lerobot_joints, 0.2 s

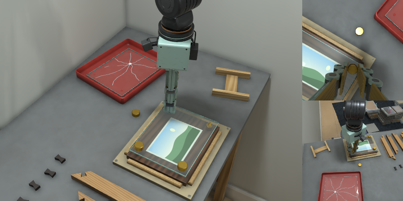R joints 16 47 102 0 32 141, 784 -222 74, 0 0 -100, 38 -93 0, 25. Torso joints 168. Camera 456 507 808, 35 -65 -68, -87 -49 2
{"j1.pos": 16.4, "j2.pos": 46.6, "j3.pos": 101.9, "j4.pos": 0.1, "j5.pos": 31.6, "j6.pos": 141.3, "grip.pos": 14, "t1.pos": 167.8}

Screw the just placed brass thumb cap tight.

{"j1.pos": 16.3, "j2.pos": 46.5, "j3.pos": 102.0, "j4.pos": -0.4, "j5.pos": 31.5, "j6.pos": 143.3, "grip.pos": 0, "t1.pos": 167.8}
